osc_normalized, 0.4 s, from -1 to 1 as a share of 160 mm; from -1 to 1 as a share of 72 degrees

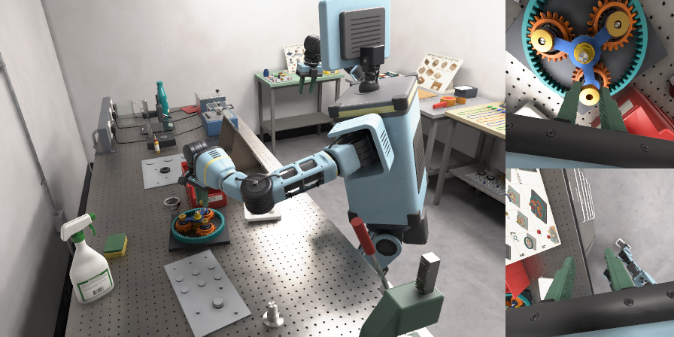R 368 -250 365, 18 -1 -98, -69 -72 -12, 41. L 540 386 100, 0 0 -100, 95 -32 0, 26. Base. Camera -192 1319 833, 43 -78 -46, -89 -46 -5

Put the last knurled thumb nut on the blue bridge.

[0.000, 0.000, 0.000, 0.000, 0.000, 0.000, 0.25, 0.007, -0.038, -0.029, 0.004, 0.001, 0.011, 0.70, 0.000, 0.000, 0.000]
